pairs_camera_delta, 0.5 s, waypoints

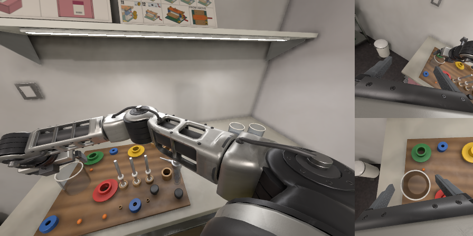R -422 180 448, -25 53 81, 88 -23 42, 107. L -470 174 97, -49 15 86, 81 -29 51, 110. Base. Head -48 29. Camera 1368, 0 -88 -48

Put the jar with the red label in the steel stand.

R: position x=+0 y=+41 z=+23 rotation rx=+0.0 ry=-0.1 rz=+0.1 | L: position x=+0 y=+0 z=+0 | base forward=+0 left=+0 turn_left=+0.0
